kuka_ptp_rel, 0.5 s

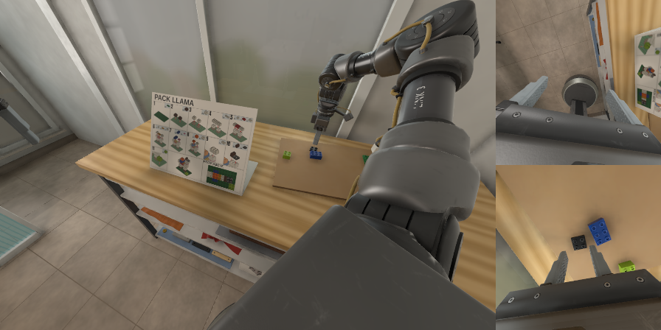R joints -27 123 -7 84 -55 33 77, 401 -682 70, -1 0 -100, -41 91 0, 42. L joints 135 -4 -146 51 -82 69 126, 609 169 302, 0 0 -100, 0 -100 0, 110. Torso joints 607. Base. Head -39 43. Camera 115 -52 489, 57 -46 -68, -63 -78 0

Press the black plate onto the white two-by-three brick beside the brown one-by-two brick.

R: PTP_REL {A1 -3.22, A2 -2.01, A3 1.28, A4 0.19, A5 2.08, A6 -2.56, A7 0.86}
L: PTP_REL {A1 -0.04, A2 -0.08, A3 -0.18, A4 -0.10, A5 0.09, A6 0.15, A7 -0.02}
